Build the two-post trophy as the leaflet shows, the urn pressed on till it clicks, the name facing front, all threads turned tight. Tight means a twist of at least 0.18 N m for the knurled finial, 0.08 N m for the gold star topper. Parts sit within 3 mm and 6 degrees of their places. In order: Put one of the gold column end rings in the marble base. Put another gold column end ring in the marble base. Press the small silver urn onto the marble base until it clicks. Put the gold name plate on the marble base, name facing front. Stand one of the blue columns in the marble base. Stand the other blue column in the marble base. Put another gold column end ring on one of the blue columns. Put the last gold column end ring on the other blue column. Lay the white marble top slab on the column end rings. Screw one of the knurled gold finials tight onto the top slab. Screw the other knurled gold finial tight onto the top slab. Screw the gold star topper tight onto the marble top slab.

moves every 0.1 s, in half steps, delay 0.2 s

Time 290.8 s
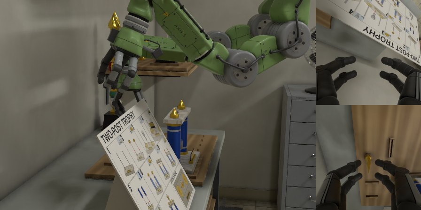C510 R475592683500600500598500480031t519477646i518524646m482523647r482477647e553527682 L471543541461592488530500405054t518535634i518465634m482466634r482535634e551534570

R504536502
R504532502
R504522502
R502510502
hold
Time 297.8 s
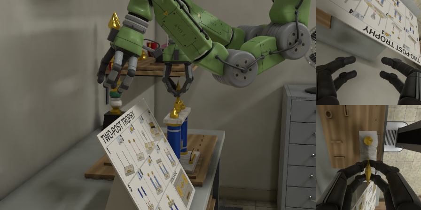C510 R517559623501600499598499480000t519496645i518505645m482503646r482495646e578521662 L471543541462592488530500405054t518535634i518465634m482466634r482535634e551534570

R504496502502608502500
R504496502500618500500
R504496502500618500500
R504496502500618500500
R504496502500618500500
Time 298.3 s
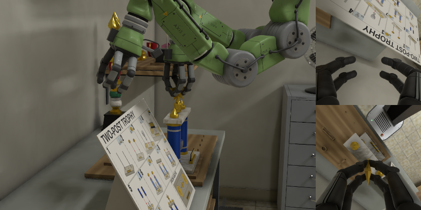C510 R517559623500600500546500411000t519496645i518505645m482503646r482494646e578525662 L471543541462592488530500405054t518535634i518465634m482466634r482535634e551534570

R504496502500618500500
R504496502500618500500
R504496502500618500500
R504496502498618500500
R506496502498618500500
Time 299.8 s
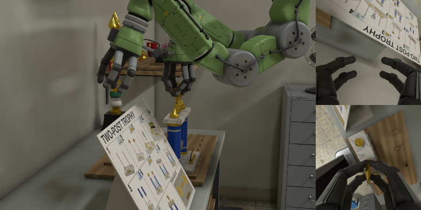C510 R516559624500600500418500557000t519496645i518505645m482503646r482495645e578525662 L471543541462592488530500405054t518535634i518465634m482466634r482535634e551534570

Rt499510495i501486493m501483491r501517492
R504496500500498500500t500503498i500495498m500494497r500506497
Rt500499500i500501500m500501500r500499500
R504496502500498500500t500499500i500501500m500501500r500499500
R504496502498496500500t500498500i500501500m500501500r500498500
Rt500498499i500501499m500501499r500498499
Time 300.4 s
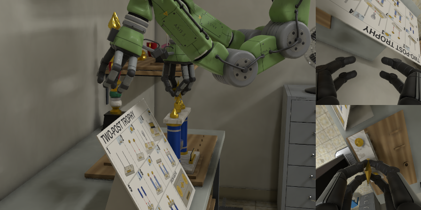C510 R517559624500600501417500556000t519494645i518507646m482506647r482493646e578524662 L471543541462592488530500405054t518535634i518465634m482466634r482535634e551534570

Rt500494500i500505499m500507499r500494499
Rt500488501i500513500m500516499r500488500
R502500502500498500500t500483502i500521500m500521500r500484501
Rt500480501i500521501m500521500r500481501
Rt500485501m500515501r500484501
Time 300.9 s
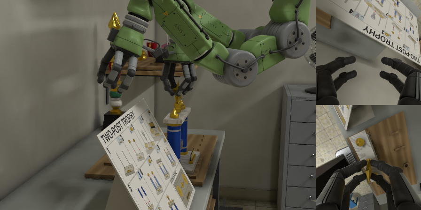C510 R517559624500600500416500555014t519485646i518515646m482515646r482485645e578524662 L471543541462592488530500405054t518535634i518465634m482466634r482535634e551534570

Rt500491500
R504498502500498500500
hold
hold
R502498502500498500500
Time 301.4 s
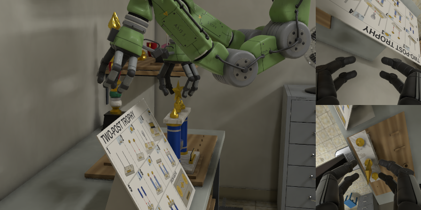C510 R517559624500600500416500554049t519467647i518533646m482533647r482467647e578524662 L471543541462592488530500405054t518535634i518465634m482466634r482535634e551534570

hold
R502498502500496500500
R502500502500478502500
R502500502500452502500
R504498502500424500500
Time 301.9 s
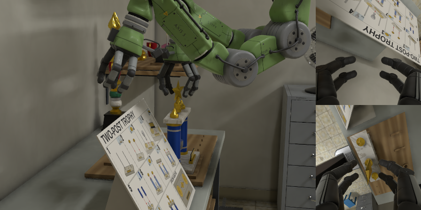C510 R517559624500600500414500550050t519467647i518533646m482533647r482467647e578524662 L471543541462592488530500405054t518535634i518465634m482466634r482535634e551534570

R504498502500402500500
R502498502500390500500
R502498502500388500500
R502498502500390500500
R502498502500390500500
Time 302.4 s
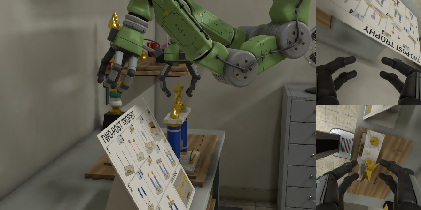C510 R517559624500600500404500471050t519467647i518533646m482533647r482467647e579520663 L471543541462592488530500405054t518535634i518465634m482466634r482535634e551534570

R502500502500388500500
R502500502500388500500
R502498502500388500500e500494500
R502498502500390500500
R502498500500390500500e498498498
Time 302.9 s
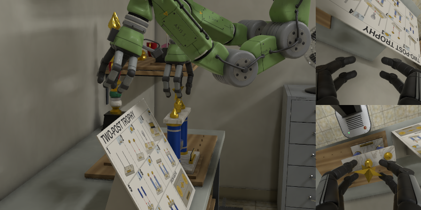C510 R517559624500600500476500403050t519467647i518533646m482533647r482467647e580516663 L471543541462592488530500405054t518535634i518465634m482466634r482535634e551534570

R504498500500390500500e498502498
R504498502500388500500e498504498
R502498502500388500500e498502500
R502500502500388500500
R502500502500388500500e500498500
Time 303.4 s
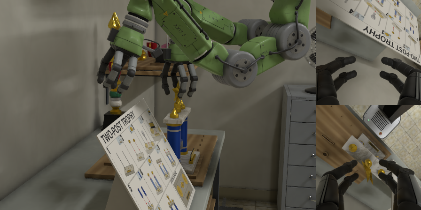C510 R517559624500600500571500429050t519467647i518533646m482533647r482467647e580516663 L471543541462592488530500405054t518535634i518465634m482466634r482535634e551534570

R502498502500390502500e498506500 Le498500500
R504498502500390500500e498504500
R504498502500388500500e498498500
R502498502500388500500e498496500
R502498502500388500500e498500500
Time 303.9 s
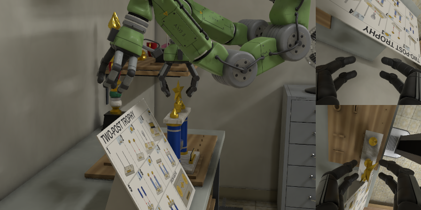C510 R517559624500600500597500524050t519467647i518533646m482533647r482467647e580516663 L471543541462592488530500405054t518535634i518465634m482466634r482535634e551534570

R502498502500390500500e498502500
R502500502498388500500e498504500
R502498500498388500500e498500500
R502498502500388500500e498500500
R502498502500390500500e498500498
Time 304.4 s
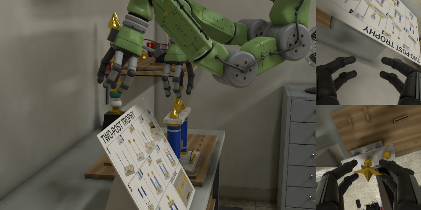C510 R517559624500600500529500596050t519467647i518533646m482533647r482467647e580516663 L471543541462592488530500405054t518535634i518465634m482466634r482535634e551534570

R504500502500390500500
R504498502500392500500e502492502
R504498502500406500500
R502498502498428500500
R502500502500460500500
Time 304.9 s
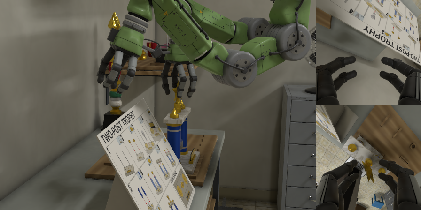C510 R517559624500600501435500576050t519467647i518533646m482533647r482467647e580514663 L471543541462592488530500405054t518535634i518465634m482466634r482535634e551534570

R502500502500486500500
hold
hold
Rt500503500i500498500m500497500r500503500
Rt500505500i500496500m500495500r500505500
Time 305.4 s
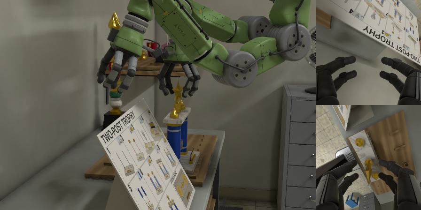C510 R517559624500600500417500556050t519467647i518533646m482533647r482467647e581513663 L471543541462592488530500405054t518535634i518465634m482466634r482535634e551534570

R502498502500502500500m500495500r500505500
Rt500505500i500495500m500495500r500505500
R502498502500502502500t500505500i500496500m500495500r500505500
Rt500505500i500496500m500495500r500505500
R504500502500502500500t500505500i500496500m500495500r500505500
Rt500505500i500496500m500495500r500505500
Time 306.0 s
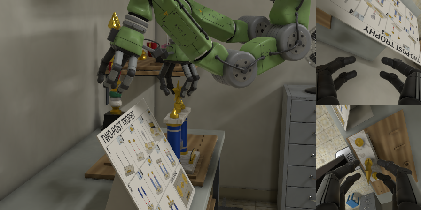C510 R516559624500600500418499557036t519475647i518527646m482526647r482474647e581514664 L471543541462592488530500405054t518535634i518465634m482466634r482535634e551534570

Rt500505500i500496500m500495500r500505500
R502498502500502500500t500505500i500496500m500495500r500505500
Rt500505500i500496500m500495500r500505500
Rt500505500i500496500m500495500r500505500
Rt500505500i500496500m500494500r500505500
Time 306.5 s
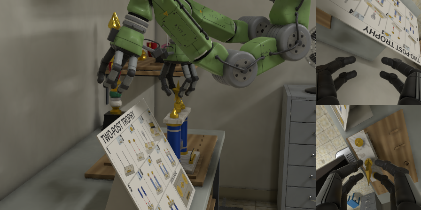C510 R517559624500600501419500559022t519483647i518521646m482518647r482482647e580514663 L471543541462592488530500405054t518535634i518465634m482466634r482535634e551534570

R502498500500502500500t499505500i500496500m500494500r500505500
Rt499505500i500496500m500494500r500505500
R504498502498506500500t500505500i500496501m500494500r500505500
R504498502498524502500t500505500i500496501m500494500r500505500
R502500502500546502500t500505500i500495500m500494500r500505500
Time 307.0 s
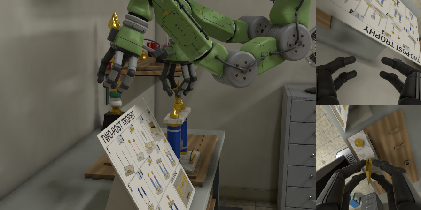C510 R517559623500600501420500560010t518490647i518516646m482511647r482488647e580514663 L471543541462592488530500405054t518535634i518465634m482466634r482535634e551534570

R502500502500574500500i500494500m500498500r500506500
R502500502500598500500t500499500i500494500
R502500502500608500500i500494500
R502500502500610500500t500501499i500496499m500498499r500502499
R502498502500610500500t500509496i500491495m500488495r500510495e496508498
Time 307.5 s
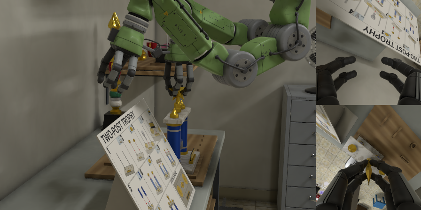C510 R517559623500600500470500595000t518493647i518509647m482508647r482494647e580518663 L471543541462592488530500405054t518535634i518465634m482466634r482535634e551534570

R504500502500610500500t500516493i500484491m500480490r500518490e498498498
R504498502500610500500t500519490i500478487m500474485r500524485e500496500
R504498502500610500500m500476487
R504498502500610500500m500478487r500524486e496504498
R504498504500610500500t499516491e498498500
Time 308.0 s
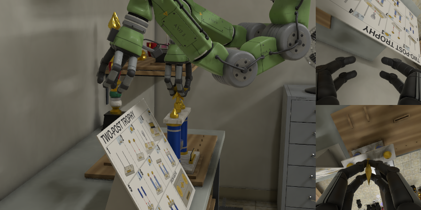C510 R517559623500600500573500569000t519496646i518505645m482504646r482496646e579520663 L471543541462592488530500405054t518535634i518465634m482466634r482535634e551534570

R504498504500610500500e498496500
R504498502500612500500e500498500
R504498502500612500500e496500498
R504498502500610500500e496500500
R504498502500610500500e498498500
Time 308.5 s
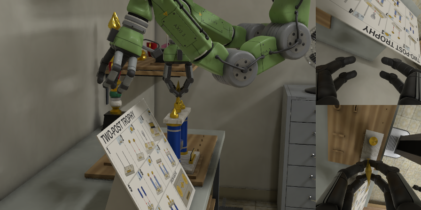C510 R516559623500600500599500483000t519496646i518505645m482504646r482496646e579520663 L471543541462592488530500405054t518535634i518465634m482466634r482535634e551534570

R506498502500610500500e498498500
R506498502500610500500e498500500
R506498502500610500500e500498500
R504498502500610500500e496498500
R504498502500610500500e496500498
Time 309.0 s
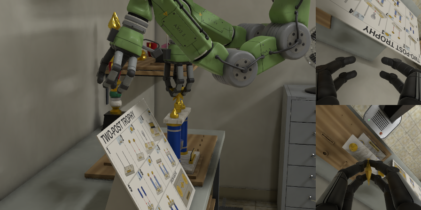C510 R516559624500600500528500404000t519496646i518505645m482504646r482496646e579520663 L471543541462592488530500405054t518535634i518465634m482466634r482535634e551534570

R506498502500610500500e496500500
R506498500500610500500e498500500
R504498500500610500500e500498500
R504498500500610500500e498500500
R504498500500610500500e500500500
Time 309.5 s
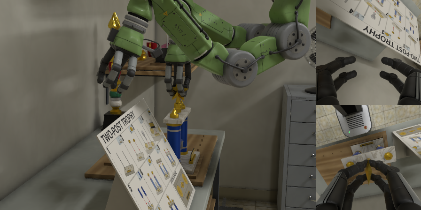C510 R516559624500600500433500426000t519496646i518505645m482504646r482497646e579519663 L471543541462592488530500405054t518535634i518465634m482466634r482535634e551534570

R504498500500610502500e500500500
R504498500500610502500
R504498500500608500500
R502498500498592500500i500480488
R502498500500570500500
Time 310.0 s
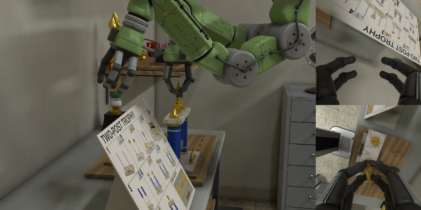C510 R517559624500600501400500508000t519496646i518505645m482505646r482497646e579522662 L471543541462592488530500405054t518535634i518465634m482466634r482535634e551534570

R502498500500540500500
hold
hold
Rt499512494i500484492m500483491r500518490
Rt500504498i500494497m500494497r500506497
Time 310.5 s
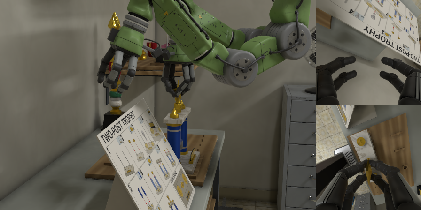C510 R517559624500600500413500550000t519495646i518506646m482505646r482496646e578524662 L471543541462592488530500405054t518535634i518465634m482466634r482535634e551534570

Rt500499500i500501500m500501500r500499500
R502498502500496500500t500499500i500501500m500501500r500499500
Rt500498500i500502500m500501500r500499500
Rt500498500i500502500m500502500r500498500
R502498502500498502500t500494500i500506500m500506500r500493500
Rt500488500i500512500m500514499r500486499
R504498502500498500500t500484501i500517501m500517500r500481500
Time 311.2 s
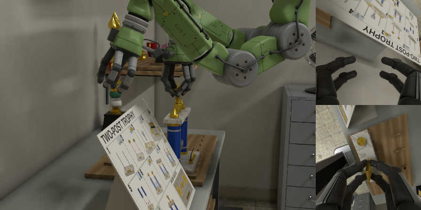C510 R517559624500600500412500548002t519492646i518509646m482508647r482492646e578523662 L471543541462592488530500405054t518535634i518465634m482466634r482535634e551534570

Rt500482500i500519501m500519500r500481500
R502500500500498500500t500484500i500517500m500516500r500484500
R502500500i500510500r500490500
hold
R504498502500498500500m500502500
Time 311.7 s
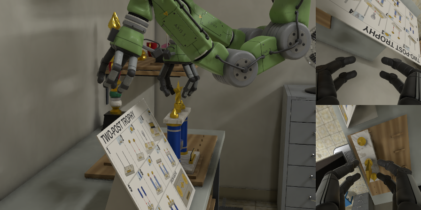C510 R517559623500600501412500547048t519468647i518532646m482531646r482469646e578523662 L471543541462592488530500405054t518535634i518465634m482466634r482535634e551534570

hold
hold
R502498502498498500500
R502498502498494500500e500494502
R502500502500476500500e502490502 Le500500500
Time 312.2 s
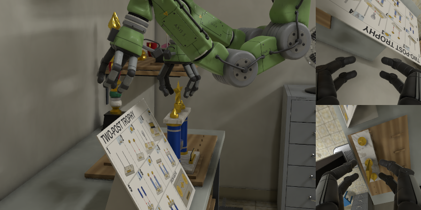C510 R517559623500600500411500546050t519467646i518533646m482533646r482467646e578523662 L471543541462592488530500405054t518535634i518465634m482466634r482535634e551534570

R502500502500454500500
R502500502500424500500
R502498502500402502500
R504498502500392502500
R504498502500390500500
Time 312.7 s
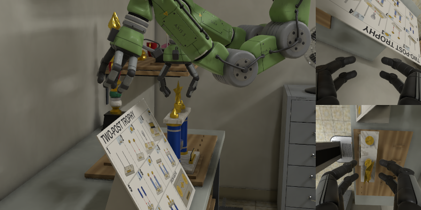C510 R517559624500600500400500494050t519467646i518533646m482533646r482467646e579520663 L471543541462592488530500405054t518535634i518465634m482466634r482535634e551534570

R502498502500388500500
R502498502500388500500
R502498502500388500500e500492500
R502500502500390500500e498502498
R502500502500390500500
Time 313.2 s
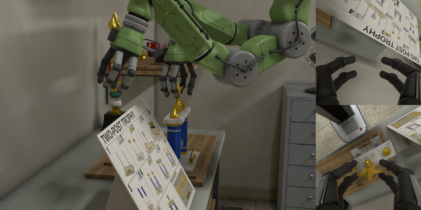C510 R517559624500600500463500407050t519467646i518533646m482533646r482467646e580516663 L471543541462592488530500405054t518535634i518465634m482466634r482535634e551534570

R502498502500388500500e498496498
R504498502500388500500e496504498
R504498502500390500500e496504498
R502498502500388500500e498500498
R502498502500388500500e498498498
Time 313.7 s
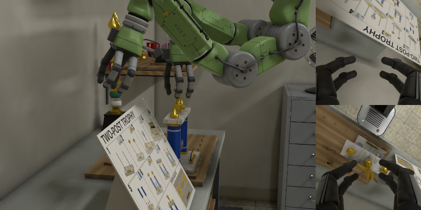C510 R517559624500600500552500415050t519467646i518533646m482533646r482467646e580517663 L471543541462592488530500405054t518535634i518465634m482466634r482535634e551534570

R502500502500388500500e498500498
R502498502500388502500
R502498502500390502500e500500498
R504498500500390500500e498504498
R504500502500388500500e498502498
